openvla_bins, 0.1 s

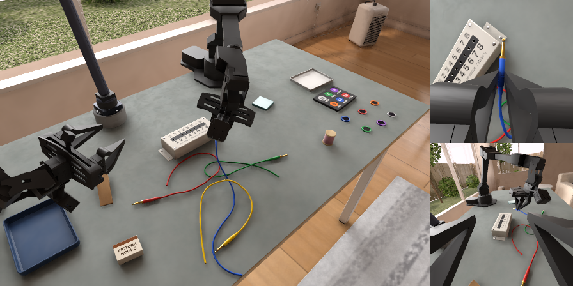R -218 -12 627, 56 -45 69, 82 44 -37, 66. L 13 -44 870, -18 47 86, 93 35 0, 7. Camera 1395, 2 -74 -67

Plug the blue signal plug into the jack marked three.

128 128 128 128 128 128 255 125 125 127 118 124 145 0
